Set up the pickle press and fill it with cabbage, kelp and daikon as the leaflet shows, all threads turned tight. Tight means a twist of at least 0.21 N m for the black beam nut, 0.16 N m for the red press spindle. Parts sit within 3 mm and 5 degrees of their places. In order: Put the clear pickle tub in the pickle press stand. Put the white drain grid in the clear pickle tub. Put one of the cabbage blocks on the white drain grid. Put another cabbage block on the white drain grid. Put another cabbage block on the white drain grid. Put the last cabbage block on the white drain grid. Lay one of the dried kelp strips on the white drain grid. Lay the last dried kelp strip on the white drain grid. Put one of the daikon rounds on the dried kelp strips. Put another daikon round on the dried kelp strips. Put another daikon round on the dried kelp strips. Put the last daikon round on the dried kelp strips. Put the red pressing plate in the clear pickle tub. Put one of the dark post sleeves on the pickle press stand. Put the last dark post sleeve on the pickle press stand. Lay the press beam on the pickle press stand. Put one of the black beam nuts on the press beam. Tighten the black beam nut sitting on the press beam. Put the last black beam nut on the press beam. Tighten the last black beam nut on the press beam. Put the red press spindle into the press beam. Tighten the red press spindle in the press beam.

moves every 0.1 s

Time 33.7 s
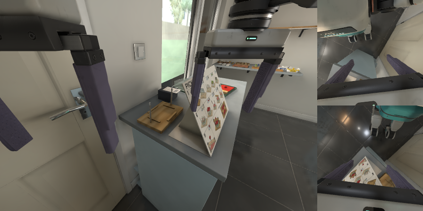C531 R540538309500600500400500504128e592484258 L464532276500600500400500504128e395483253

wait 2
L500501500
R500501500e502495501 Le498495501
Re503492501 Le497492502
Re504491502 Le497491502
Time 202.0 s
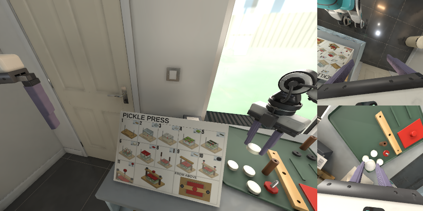C531 R593590319500600500540500408042e627529252 L413548302500600500403500475128e370510247

hold
B500500503
B500500511
B500500523
R499500501 B500500536
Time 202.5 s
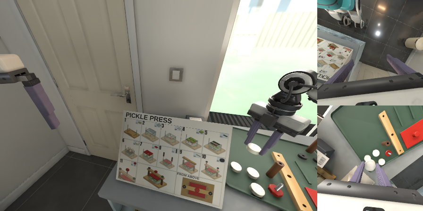C531 R593590319500600500540500408042e626529252 L413548302500600500403500475128e370510247

L499500499 B500500547
B500500556
R499499500 L499500499 B500500563
B500500569
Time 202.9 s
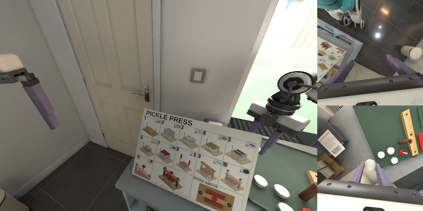C531 R593590319500600499540500408042e626529253 L413548301500600500403500475128e370510246

B500500573
R499500500 B500500575
B500500575
R500500500501500500500 B500500573
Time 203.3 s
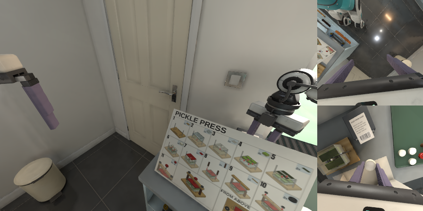C531 R593590319500600499540499408042e626529253 L413548301500600500403500475128e370510246

B500500569
B500500563
L500500500 B500500555
R501500500 B500500545
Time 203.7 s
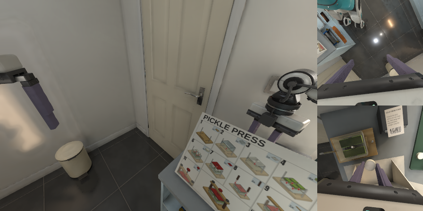C531 R593590319500600500540500408042e627529253 L413548301500600500403500475128e370510246

B500500535
R501500499 L501500501 B500500523
R501500499 B500500511
hold
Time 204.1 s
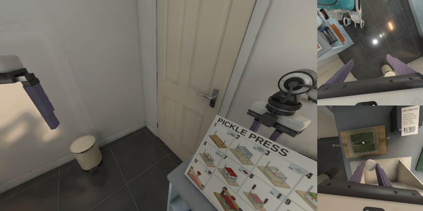C531 R593590319500600500540500408042e627529252 L413548302500600500403500475128e370510247

R501500500
hold
L500500500
hold
hold
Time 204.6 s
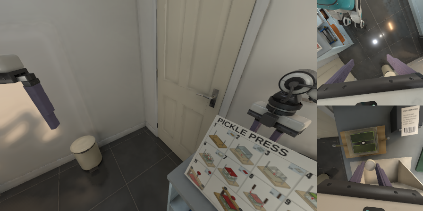C531 R593589319500600500540500408042e627530252 L413548302500600500403500475128e370510247

R506500504500497500500
R514500508500494500500
R521506513500491500500
R525514516500488500500
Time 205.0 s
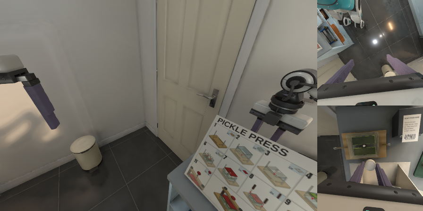C531 R599590322500600500547500412042e627530253 L413548302500600500403500475128e370510247

R523520514500487499500
R517523511500489499500
R510520506500492500500
R505515503501494500500
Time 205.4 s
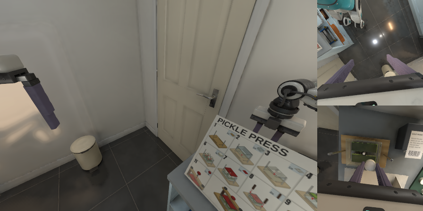C531 R606600327500600499561500421042e626533255 L413548302500600500403500475128e370510247

R502508501
hold
hold
hold
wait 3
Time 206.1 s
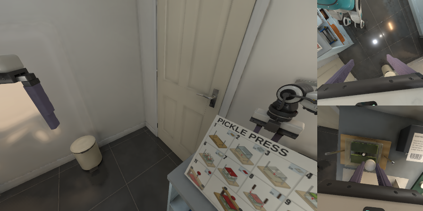C531 R607602327500600500563500423042e626534255 L413548302500600500403500475128e370510247

R500504500
R500509500
R500511500
R500511500
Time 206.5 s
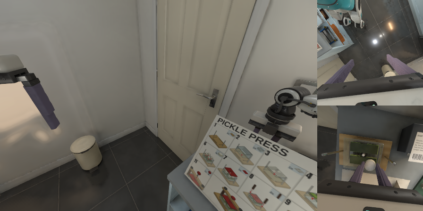C531 R607605327500600500563500422042e626535255 L413548302500600500403500475128e370510247

R500514500
R500516500
R500513500
R500509500
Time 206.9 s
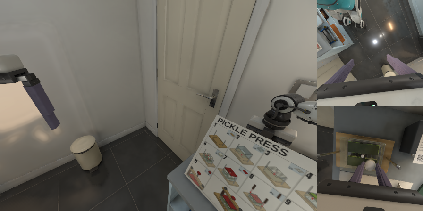C531 R607611327500600500563500422042e626537255 L413548302500600500403500475128e370510247

R500505500500499500500
R500501500500499500505
R500500500
hold
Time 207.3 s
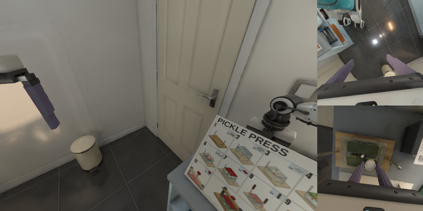C531 R607612327500600500564500423047e626537255 L413548302500600500403500475128e370510247

hold
hold
hold
R500495500
R500489500
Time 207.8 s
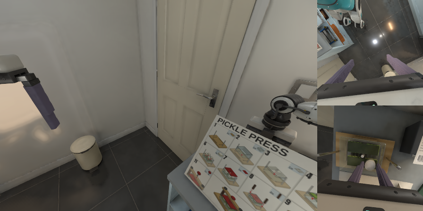C531 R607611327500600500564500423047e626537255 L413548302500600500403500475128e370510247

R500483500
R499479500500501500500
R498469498499505500500e499486499
R496461496500508500507e499483499
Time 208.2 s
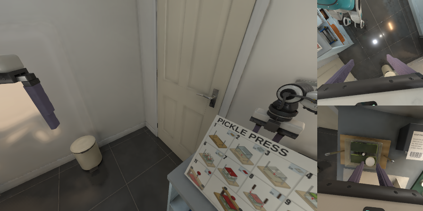C531 R606599327500600500560500420047e626533254 L413548302500600500403500475128e370510247

R496464496500508500500e500489497
R497475497500506500500
R499487499499503500500
R499496500499501500500
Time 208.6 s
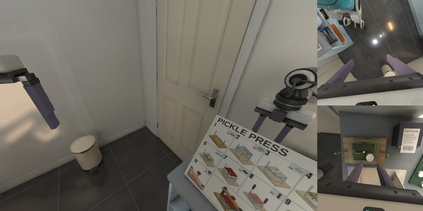C531 R605589326500600500554500416054e626530254 L413548302500600500403500475128e370510247

hold
hold
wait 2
B500500497
B500500488
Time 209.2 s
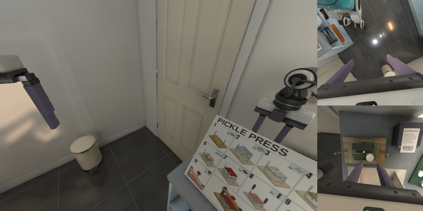C531 R605589326500600500554500416054e626530254 L413548302500600500403500475128e370510247

B500500475
R502501499 B500500462
L501500501 B500500451
R501500499 B500500441
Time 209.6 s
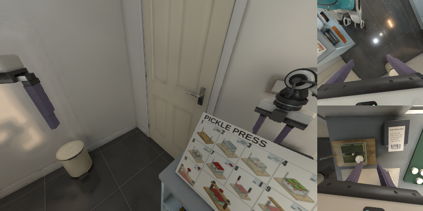C531 R605590325500600500554500416054e626530254 L413548302500600500403500475128e370510247

L501500500 B500500434
L501500500 B500500429
R501500499 B500500427
B500500426
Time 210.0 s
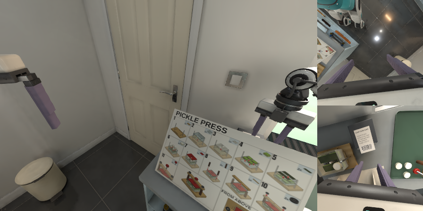C531 R606590325500600500554500416054e626530254 L413548302500600500403500475128e371510247

R500500500 B500500428
B500500433
B500500440
B500500449
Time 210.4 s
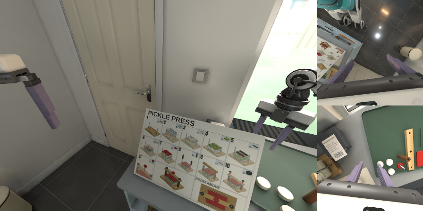C531 R605590325500600500554500416054e626530253 L413548302500600500403500475128e370510247

R499500500 B500500459
B500500471
R499500501 L499500499 B500500484
R498500501 L498500499
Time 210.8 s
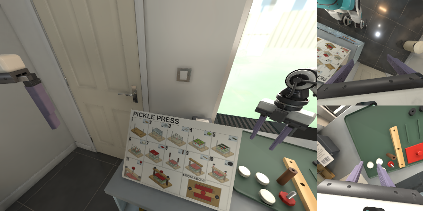C531 R605590325500600500554500416054e626530254 L413548302500600500403500475128e370510247

hold
hold
R501500500
hold
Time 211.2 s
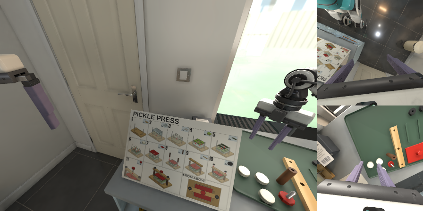C531 R605590326500600500554500416054e626530254 L413548302500600500403500475128e370510247

hold
hold
R497510497500503500500
R493523493500506500500
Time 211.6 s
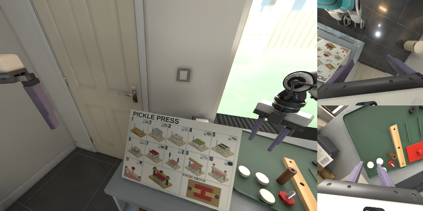C531 R604593325500600499551499414054e626530254 L413548302500600500403500475128e370510247

R489535489500508500500
R486543487500510500500
R486546485500511500500
R487543486501511500500
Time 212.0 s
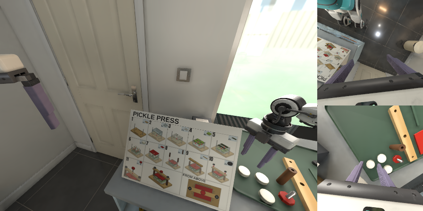C531 R598611319501600500538499407054e628536251 L413548302500600500403500475128e370510247

R489533489501509501500
R493522493500506501500
R497511497
R498503499
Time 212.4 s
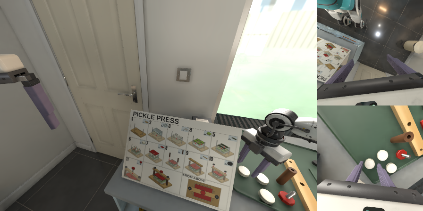C531 R596620316500600500530500405054e629539250 L413548302500600500403500475128e370510247

hold
hold
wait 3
R500504501
R499508501
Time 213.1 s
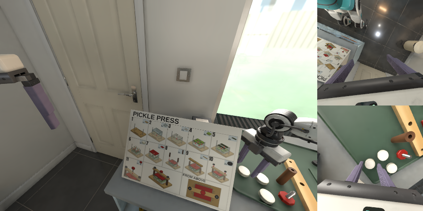C531 R595621317500600500531500405054e629539250 L413548302500600500403500475128e370510247

R499511500
R500512500
R500510500
R500508500e500499502
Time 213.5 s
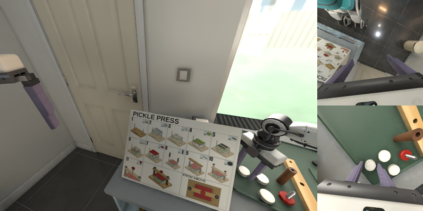C531 R595625316500600500531500405054e628541251 L413548302500600500403500475128e370510247

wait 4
R500500500500500500497
hold
hold
R500500500500500500496
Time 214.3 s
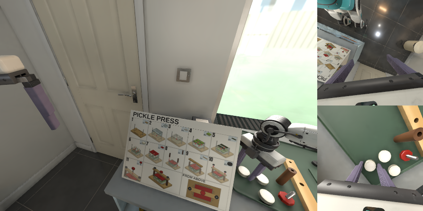C531 R595626316500600500531500405054e628541251 L413549302500600500403500475128e370511247

hold
R500500500500500500497
hold
R500500500500500500497
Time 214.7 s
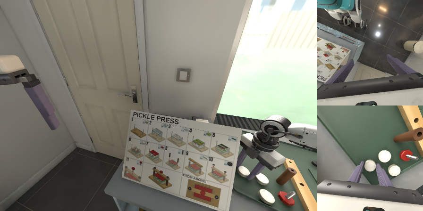C531 R595626316500600500531500405047e628541251 L413549302500600500403500475128e370511247

hold
R500500500500500500497
hold
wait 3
R500494500
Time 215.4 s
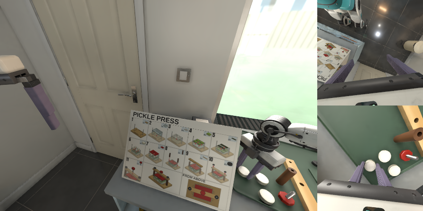C531 R595626316500600500531500405042e628541251 L413549302500600500403500475128e370511247

R501486501
R505472504500497500500
R509459508500494499500
R512453512500493500500
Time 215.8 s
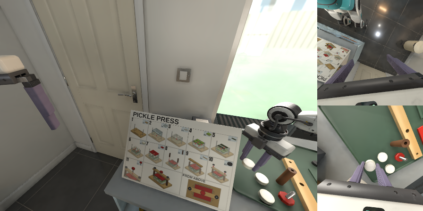C531 R598612319500600500536500407042e628538251 L413549302500600500403500475128e370511247

R514453514500493500500
R516455515500493500500
R516458515500493500500e494484508
R512467512500494499500
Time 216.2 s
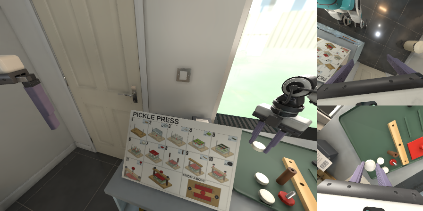C531 R605593325500600501546501411042e627532253 L413549302500600500403500475128e370510247

R508477508500496499500
R504489504
R502497501
R500500500
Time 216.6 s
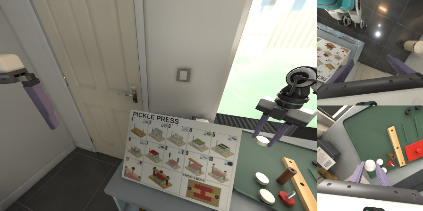C531 R606588327500600500548500412042e626529254 L413548302500600500403500475128e370510247

hold
B500500501
B500500507
B500500518
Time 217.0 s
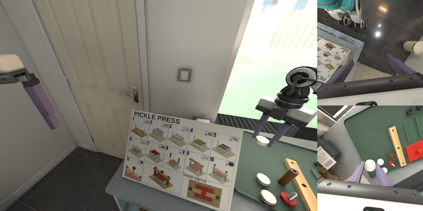C531 R606588327500600500548500412042e626529253 L413548302500600500403500475128e370510248

B500500531
R498500501 B500500544
L499500499 B500500554
L499500499 B500500562
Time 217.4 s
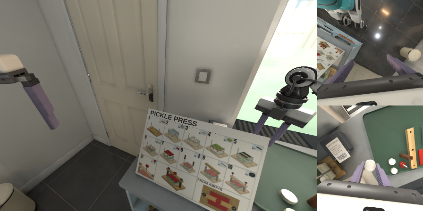C531 R606588327500600500548500412042e626529252 L412548301500600500403500475128e371510249

L499500499 B500500569
B500500573
R499499500 B500500574
B500500573
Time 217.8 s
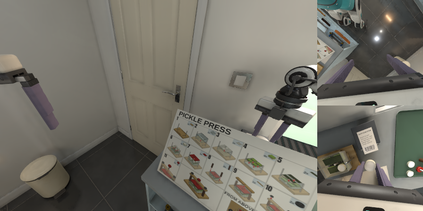C531 R606588327500600500548500412042e627529251 L412548301500600500403500475128e371511250

B500500570
B500500565
B500500557
R501500500 B500500547
